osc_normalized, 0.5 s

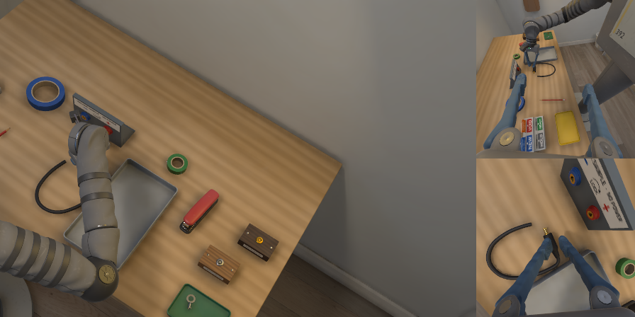R 467 -300 64, 27 20 -94, 89 -43 17, 15. L 365 87 368, -19 -81 -55, -93 33 -17, 124. Camera -179 -781 1508, 52 7 -85, 43 -88 19

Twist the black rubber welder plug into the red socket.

[-0.046, -0.026, -0.097, 0.352, 0.042, 0.345, 0.42, 0.000, 0.000, 0.000, 0.000, 0.000, 0.000, -1.00]
